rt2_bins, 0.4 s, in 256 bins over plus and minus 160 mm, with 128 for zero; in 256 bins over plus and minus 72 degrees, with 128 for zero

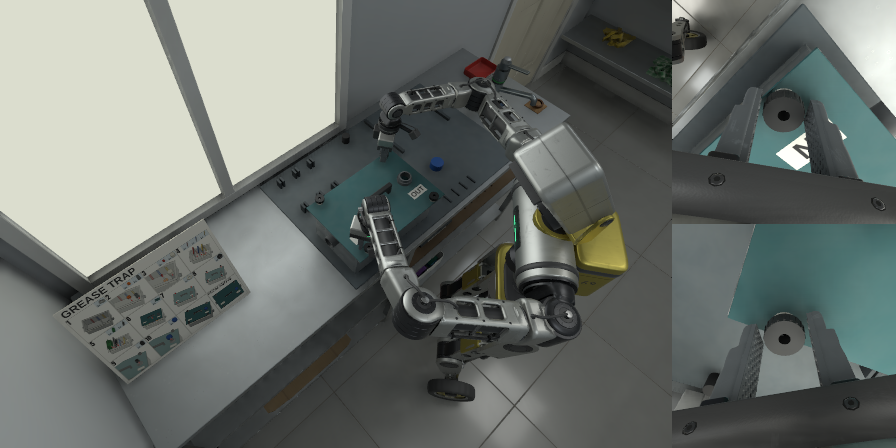R 452 -346 184, 0 0 -100, 5 100 0, 36. L 453 13 183, 0 0 -100, 100 -9 0, 35. Base. Camera 460 562 1219, 8 -50 -86, -98 -18 1

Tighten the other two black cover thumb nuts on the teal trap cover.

0 128 128 128 128 128 73 208 128 128 128 128 128 71 208 128 128 128
